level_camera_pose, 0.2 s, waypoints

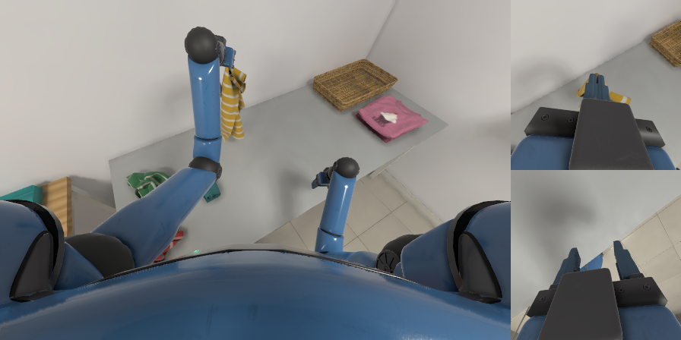R 301 707 326, 0 98 18, 100 0 -1, 60. L -104 322 630, 8 54 84, 98 13 -18, 2. Base. Head 0 60. Camera 1626, 0 87 50, 100 0 0
R575677332500598518600500499060 L474580408508554584598513482002 B500500500 E500500

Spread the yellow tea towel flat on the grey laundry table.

L482574408508550586599505488000
